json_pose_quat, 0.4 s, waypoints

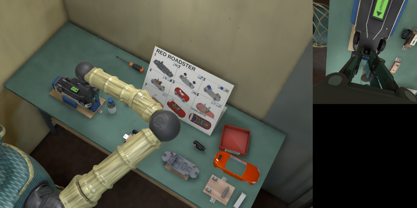R 614 -6 863, 0 1 -100, 100 -8 0, 18. Camera -39 -687 2355, 45 22 -87, 47 -88 1
{"arm": {"position": [0.614, -0.006, 0.863], "rotation": [0.002, -0.735, -0.678, -0.002], "gripper": 0.018}}

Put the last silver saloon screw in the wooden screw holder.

{"arm": {"position": [0.614, -0.006, 0.856], "rotation": [0.001, -0.735, -0.678, -0.002]}}
